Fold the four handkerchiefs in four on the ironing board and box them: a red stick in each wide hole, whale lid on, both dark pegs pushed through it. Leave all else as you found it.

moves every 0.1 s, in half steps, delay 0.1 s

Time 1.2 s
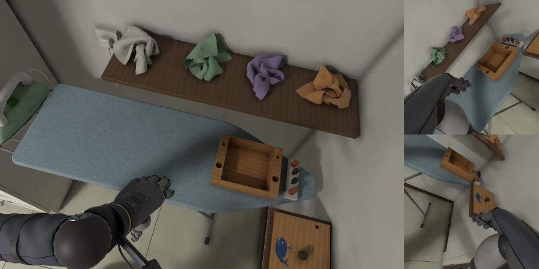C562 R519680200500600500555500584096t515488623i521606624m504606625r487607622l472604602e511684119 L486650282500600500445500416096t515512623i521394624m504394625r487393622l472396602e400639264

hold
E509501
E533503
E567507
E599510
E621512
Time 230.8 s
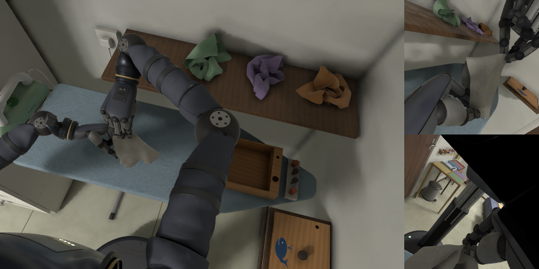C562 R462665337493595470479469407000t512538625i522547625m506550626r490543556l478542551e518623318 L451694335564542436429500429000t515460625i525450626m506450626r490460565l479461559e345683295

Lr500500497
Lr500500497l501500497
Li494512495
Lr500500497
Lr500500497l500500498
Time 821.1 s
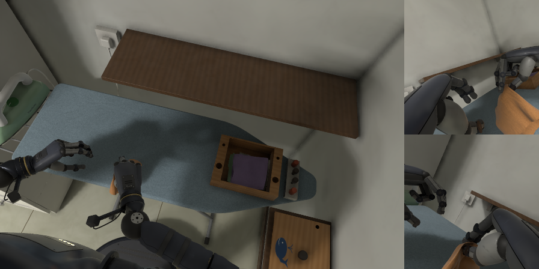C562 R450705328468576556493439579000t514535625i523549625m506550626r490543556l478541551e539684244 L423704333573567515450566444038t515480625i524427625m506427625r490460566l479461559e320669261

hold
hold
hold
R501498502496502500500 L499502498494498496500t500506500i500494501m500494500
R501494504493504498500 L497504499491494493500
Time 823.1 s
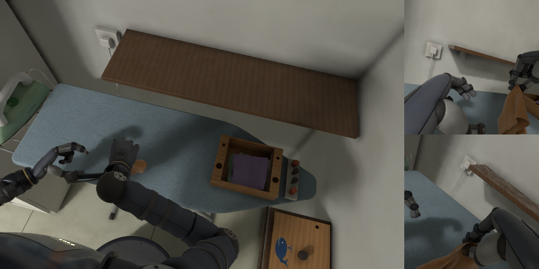C562 R453697335491598520505481598000t514535625i523549625m506549626r490543556l478541551e525686270 L420709332591541509492537407049t515485625i524421625m506421625r490460566l479461559e333678243

R503488509483508494500 L497508499480490486500
R502490510485508493500 L496510500480488486500
R502490512485508493500 L494508500482490487500e516506481
R502492510485506495500 L496506500483492489500
R503492507488506496500 L497506499486492490500
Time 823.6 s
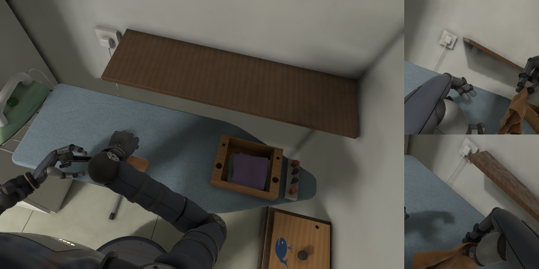C562 R454695337497600505511495599000t514535625i523549625m506549626r490543556l478541551e518684278 L419711332594531511504520402049t515485625i524421625m506421625r490460566l479461559e336679239

R502494506490504495500 L497504499491494493500
R501496504492502496500 L497502499493496494500
hold
hold
L502500499
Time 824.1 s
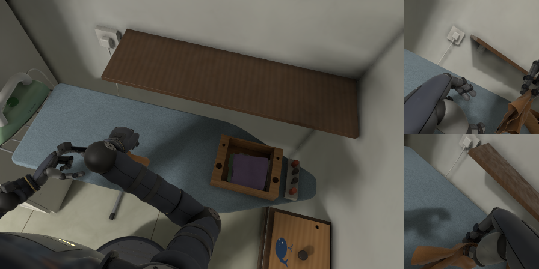C562 R454694337500600500513500599000t514535625i523549625m506549626r490543556l478541551e515684281 L418711332595527512509515401049t515485625i524421625m506421625r490460566l479461559e337679238

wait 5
L500500500
hold
hold
hold
hold
R505498502499504496500 L504498500499500498500
R508496504498506494500 L511498502499498496500
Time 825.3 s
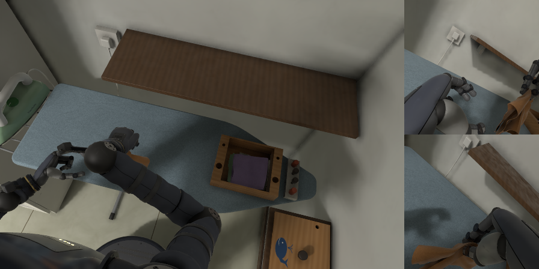C562 R455693338501600499514500599000t514535625i523549625m506549626r490543556l478541551e515683282 L419711332595527512509515401049t515485625i524421625m506421625r490460566l479461559e337679238

R511494507498508490500 L516498503499498496500
R515494507498510488500 L518498504500500494500
R513494506496508489500 L516498503500500494500
R507494506497506493500e503482525 L513498501500498496500
R496492506500502494500e542432567 L513498501500498496500
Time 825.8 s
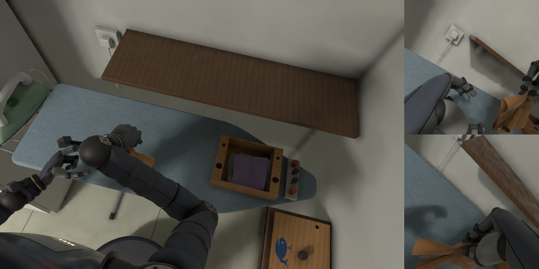C562 R458692339509600497521501598000t514535625i523549625m506549626r490543556l478541551e514681287 L423711333597522514511514402049t515485625i524421625m506421625r490460566l479461559e341682238

R508496505497506493500e572380597 L513498501
R526498507494512489500e552392577 L518498504498500494500
R527496509493514488500e525410557 L521496505499498492500
R520494508494512485500e510412554 L523496504499498492500
R520490508494512485500e503412548 L524496502499498492500
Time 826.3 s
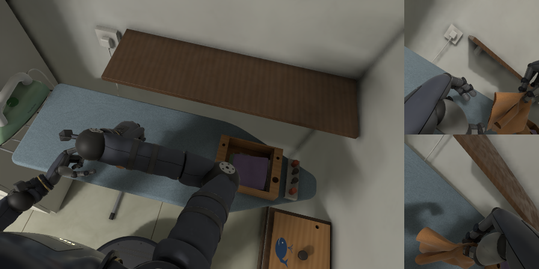C562 R463691341520598492530501595000t514535625i523549625m506549626r490543556l478541551e525654306 L428710334597517515513512402049t515485625i524421625m506421625r490460566l479461559e346685238

R518492508494514485500e495424538 L522496502499498492500
R519492510494514485500e490434531 L523496504499498492500
R519492510494512485500e487438528 L526498505499498492500
R518492508494512485500e488442524 L525498504499498492500
R515494507495510487500e485452518 L520496503500498494500
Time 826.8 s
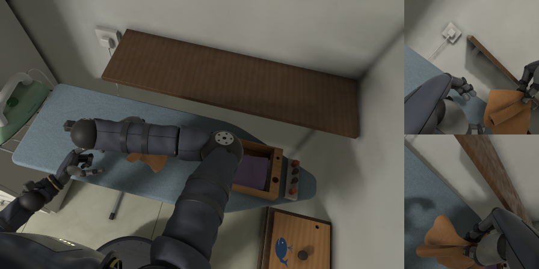C562 R469689343532593484542501591000t514535625i523549625m506549626r490543556l478541551e522635315 L435709335598509516515510402049t515485625i524421625m506421625r490460566l479461559e354688237

R513494506497508491500e490462512 L516496503500500494500
R510496505497506493500e490476508 L513498501500500496500e524506495
R508496504498506494500e491484505 L509500501e522504492
R505498502 L504500500499498498500e513502495
Le504502499
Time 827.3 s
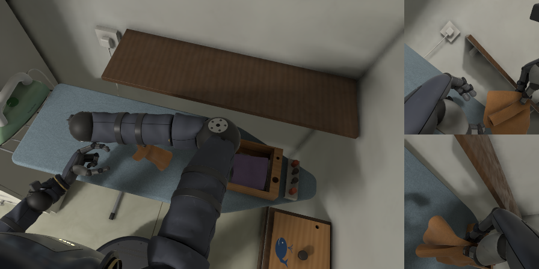C562 R471687344537591480547500588000t514535625i523549625m506549626r490543556l478541551e520629317 L438708336598505517517510402049t515485625i524421625m506421625r490460566l479461559e359690237

hold
hold
hold
hold
hold
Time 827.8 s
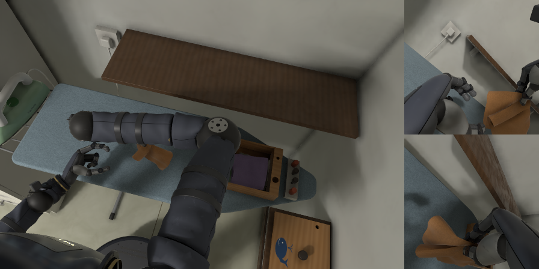C562 R471687344537591480547500588000t514535625i523549625m506549626r490543556l478541551e520629317 L438708336598505517517510402049t515485625i524421625m506421625r490460566l479461559e359690236

hold
hold
hold
hold
L503500501500502500500t500507500i500493500m500493500
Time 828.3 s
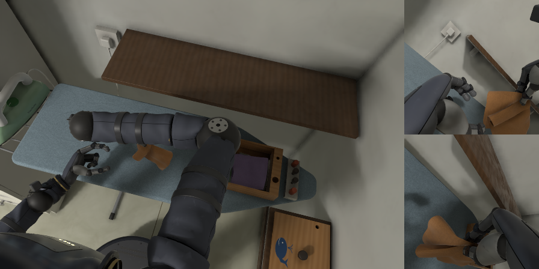C562 R471687344537591480547500588000t514535625i523549625m506549626r490543556l478541551e520629317 L438708336598505517517510402049t515485625i524421625m506421625r490460566l479461559e359690236

L503500503501504497500t500516500i500484500m500484500
L505500507502504493500t500523499i500477500m500477500
L507500508501506491500t500521498i499483500m500479500
L508502510501508491500
L509502512501508491500i500496499
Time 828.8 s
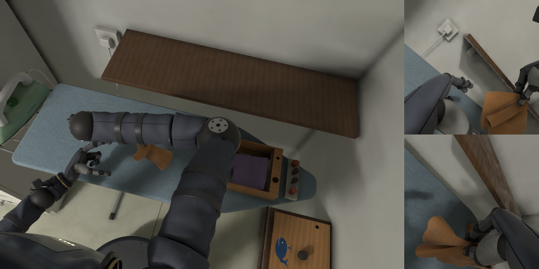C562 R471687344537591480547500588000t514535625i523549625m506549626r490543556l478541551e520629317 L440708338599499512512510401096t515511623i523397625m506395626r490460566l479461559e360691240

L509502514502510489500
L511500513501510487500
L512500515501510487500
L512502515501510487500
L513502517502510489500
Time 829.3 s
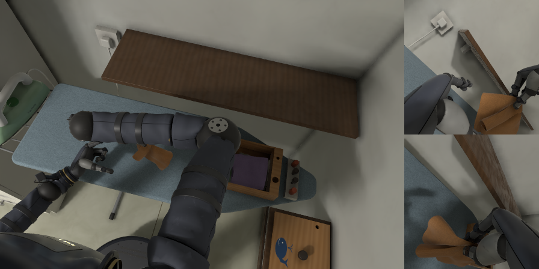C562 R471687344537591480547500588000t514535625i523549625m506549626r490543556l478541551e520629317 L443708341599487503504510401096t515512623i524395624m506393626r490460566l479461559e364694248

L515500518502510489500
L515500518503508490500
L515500518502506493500
L515500518500504496500
L516498515500504496500
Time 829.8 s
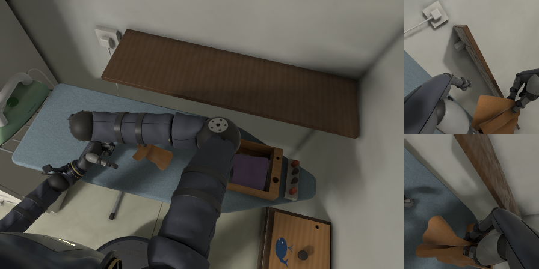C562 R471688344537591480547500588000t514535625i523549625m506549626r490543556l478541551e520629317 L447707346598479496498512401096t515512623i524395624m506393626r490460566l479461559e368697257

L516498509
L518496502500500500500
L523496500
L527494498
L531492497
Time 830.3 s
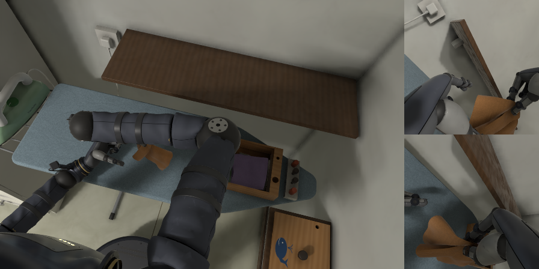C562 R471687344537591480547500588000t514535625i523549625m506549626r490543556l478541551e520629317 L453706347597478495497512401096t515512623i524395624m506393626r490460566l479461559e372697259

L533492498e512502504
L533492498
L532494499
L532492499
L529494498
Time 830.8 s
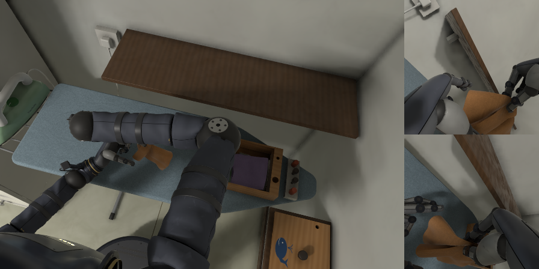C562 R471687344537591480547500588000t514535625i523549625m506549626r490543556l478541551e520629317 L462704346597478495498512401096t515512623i524395624m506393626r490460566l479461559e376698260

L521494499
L515496499
hold
hold
hold
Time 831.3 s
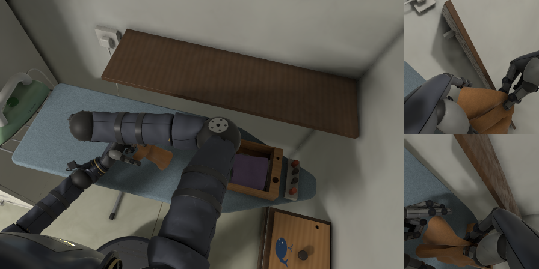C562 R471687344537591480547500588000t514535625i523549625m506549626r490543556l478541551e520629317 L465704346597478495498512401096t515512623i524395624m506393626r490460566l479461559e379698260

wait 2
Lt500492502i500509501m500509500
L499500498t500488502i500512501m500512500
L499500496t500487501i500512500
L500500496t500489500i500510500m500511500
L500500496t500491500i500511500m500511500
Lt500489500i500512500m500512500
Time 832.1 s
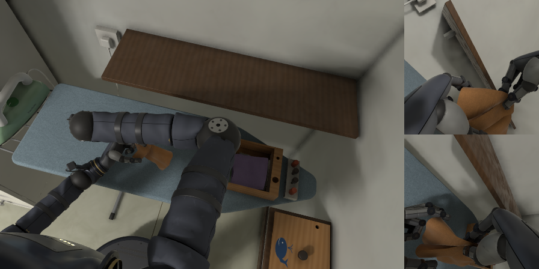C562 R471687344537591480547500588000t514535625i523549625m506549626r490543556l478541551e520629317 L465704345597478495498512401072t515497625i524411626m506408626r490460566l479461559e379698259

L499500498t500489500i500511500m500512500
L499500498t500491500i500512500m500512500
L499500496t500491500i500511500m500513500
L499500496t500491500i500506500m500506500
L499500496t500491500i500504500m500505500
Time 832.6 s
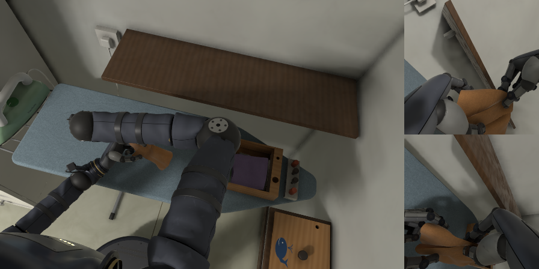C562 R471688344537591480547500588000t514535625i523549625m506549626r490543556l478541551e520629317 L465704345597478495498512401039t515483625i524429626m506428626r490460566l479461559e378698258

Lt501491498i499507499m500506498r500500499l500500499
L501502497t502481495i499514497m500513496r500500497l500500497
L500502496t502477492i498516496m499515495
Lt501487497i499509498m500509498r500500497l501499497
L499500496t499500500i500503500m500503500r500500497l501499498
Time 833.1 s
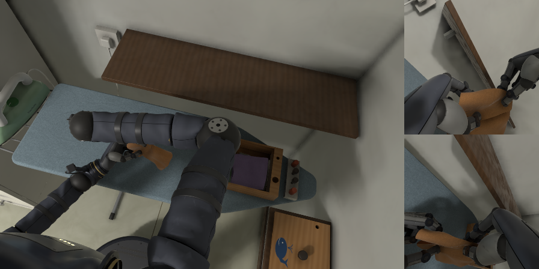C562 R471688344537591480547500588000t514535625i523549625m506549626r490543556l478541551e520629317 L465704344597478495498512401001t517459620i522444623m506442622r490460563l479461557e378698258

L499500496t499505502i501500501m500499502l501499498
Lt499506502r500500497l500500498
L499500498t499505502i500499501r500500497l500500498
L499500496t500504502i500500501m500500501r500499498l500499498
L500500496t500504501i500500501r499498500l500499500
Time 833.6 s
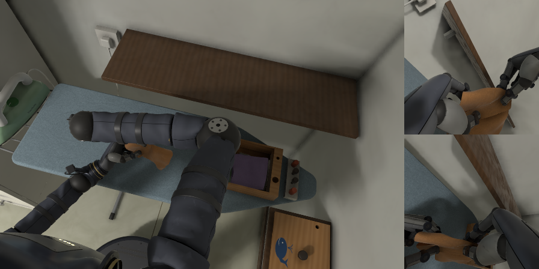C562 R471688344537591480547500588000t514535625i523549625m506549626r490543556l478541551e520629317 L465704343597478495498512401008t515466622i523444624m506442624r491460559l479460553e378698257

L500500496t500503501r499499501l500500502
Lr500500503
L499500498m500500501l500501503
Lr500500503
hold
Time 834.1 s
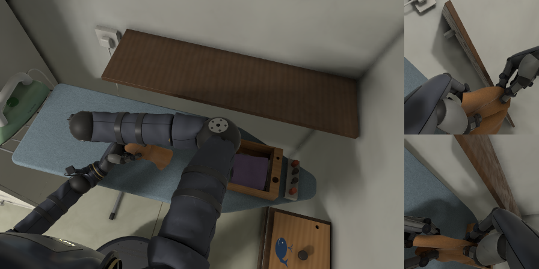C562 R471688344537591480547500588000t514535625i523549625m506549626r490543556l478541551e520629317 L464704342597478495498512401012t515470624i523444625m506442625r490459562l478460556e378698256

Lr500500502l501501501
Ll501501501
hold
Lr500500501l500500501
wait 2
L500500496t500502501i501498501m500498500
L500502494t500506501i501491501m501492500r500500501l500500501
L501502491t500510500i501484500m501486500
L501502491t500510500i500484500m500485500r500500501l500500501
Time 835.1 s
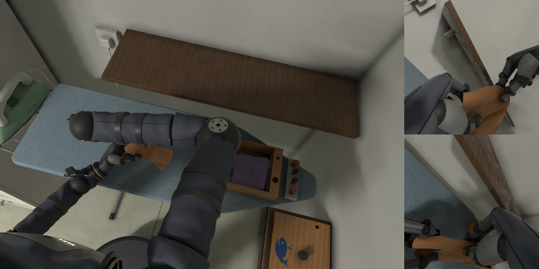C562 R471687344537591480547500588000t514535625i523549625m506549626r490543556l478541551e520629317 L464704342597478495498512401020t515473624i524439626m506437625r490459565l479461559e378698255

L505502490
L507504491
L509504490
L512504491i500499500
L514506493
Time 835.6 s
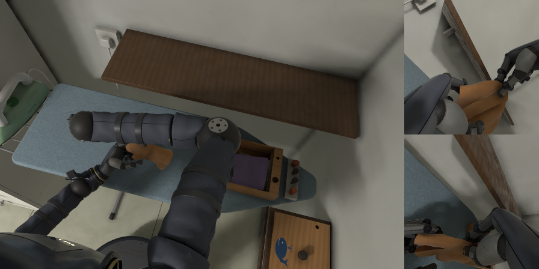C562 R471687344537591480547500588000t514535625i523549625m506549626r490543556l478541551e520629317 L466705339597478495498512401041t515481624i524426626m506425625r490459566l479461559e380698254

L514506493
L513506495
L511506496
L510504498
L508502499e500500504
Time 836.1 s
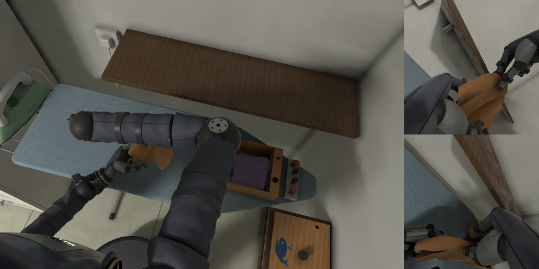C562 R471687344537591480547500588000t514535625i523549625m506549626r490543556l478541551e520629317 L470707337597478495498512401042t515482624i524425626m506425625r490459566l479461559e383698253

hold
hold
hold
L501500497
hold
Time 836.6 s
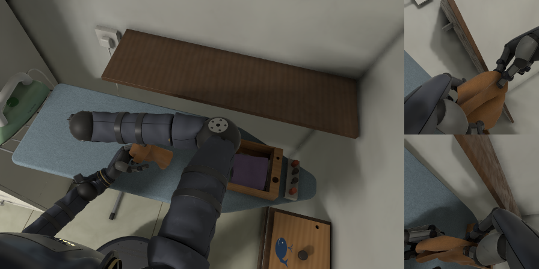C562 R471687344537591480547500588000t514535625i523549625m506549626r490543556l478541551e520629317 L471707337597478495498512401042t515482624i524425626m506425625r490459566l479461559e383698254

hold
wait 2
L499500503t500498500i500502500m500501500
L500500506t500490500i500511500m500510500
L500500506t500488500i500513500m500512500
L500498506t500489500i500506500m500511500
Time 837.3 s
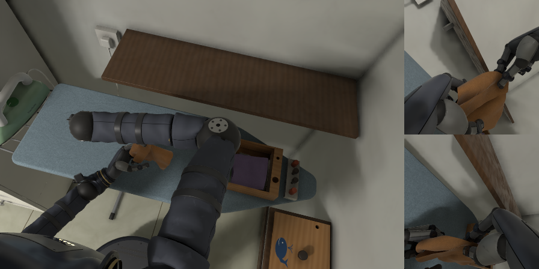C562 R471687344537591480547500588000t514535625i523549625m506549626r490543556l478541551e520629317 L471707338597478495498512401026t515474624i524433626m506432625r490459566l479461559e383698254

L500498506t500496500i500505500
L500500506t500501500m501500500
L500500504t500494498i499507498m500503498
L500498506t500498500i500501500m500501500
L500498506t501493498i499504499m500504499
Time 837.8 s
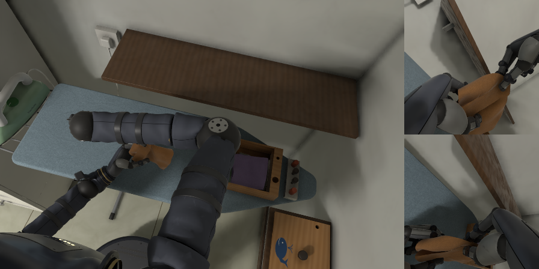C562 R471687344537591480547500588000t514535625i523549625m506549626r490543556l478541551e520629317 L471707340597478495498512401012t515467624i524440625m506439624r490459566l479461559e383698256

L500500504t501487496i499507498m500507498r500500497l500500497
L497500503t502481493i498512496m499510496l501500497
L497498503t501489496i499507498m499506498
L495496504t500496499i500503499m500502500r500500497l501499498
L493496503t500499500i500502500m500500501l501499498
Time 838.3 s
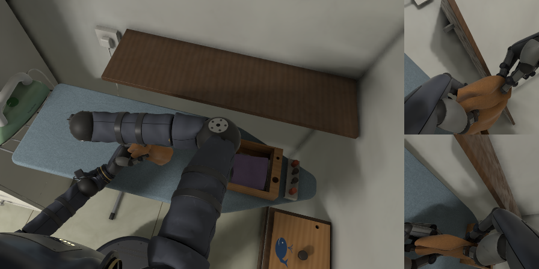C562 R471687344537591480547500588000t514535625i523549625m506549626r490543556l478541551e520629317 L470706341597478495498512401000t516460622i523444624m506444623r490460562l479461556e383698257

L490496502t500501501i500501500r500500497l500500498
L490496502t500502501r500500497l500500498
L490496502t500502501i500501500m500499500r499499498
L488496502t500502501r499499500l500499500
L491496503t500502501i500500501m501499501r500499502l500500501
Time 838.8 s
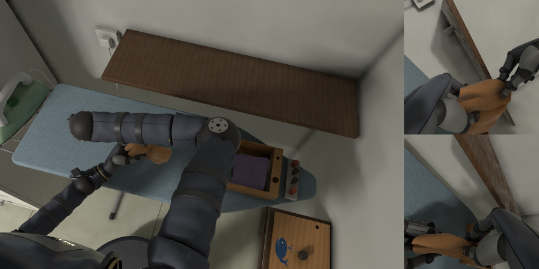C562 R471687344537591480547500588000t514535625i523549625m506549626r490543556l478541551e520629317 L467705342597478495498512401003t515462623i523445625m506443624r490459559l479460553e380698256

L493496503t500502501r500500503l500500502
L494496502l500501502
L494498500r500501502l500501502
Li500501500m500501500r500500502l501501502
Lr500500502
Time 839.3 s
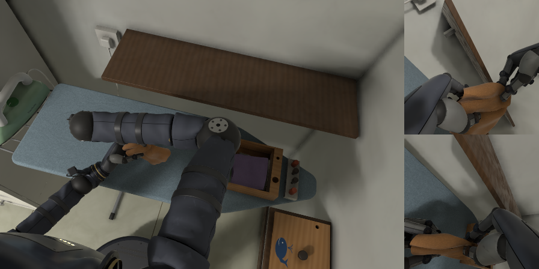C562 R471687344537591480547500588000t514535625i523549625m506549626r490543556l478541551e520629317 L466705342597478495498512401006t515465624i523445626m507443625r490460562l478461556e379698256

hold
Lt500499500l500500501
Lr500500501
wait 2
Lt500496499i500502499m500502500
Lt501488496i499506498m499506498r500500499l500500499
